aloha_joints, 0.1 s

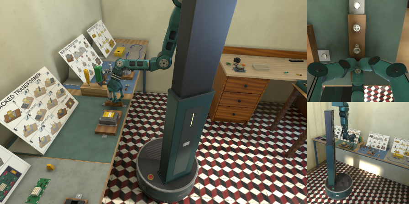R joints -60 4 82 37 -68 111, 207 338 849, 0 0 -100, 51 -86 0, 4, tips 0 -11 151, 9 5 151, -9 5 151. Torso joints 835. Base. Camera -741 539 1573, 71 -36 -61, -42 -91 4
[-1.042, 0.078, 1.426, 0.646, -1.194, 1.930, 0.03, 0.000, -0.011, 0.151, 0.009, 0.005, 0.151, -0.009, 0.005, 0.151, 0.835, 0.000, 0.000, 0.000]

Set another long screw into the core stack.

[-1.041, 0.078, 1.427, 0.646, -1.194, 1.930, 0.00, 0.000, -0.002, 0.147, -0.001, -0.001, 0.145, 0.001, -0.001, 0.145, 0.835, 0.000, 0.000, 0.000]
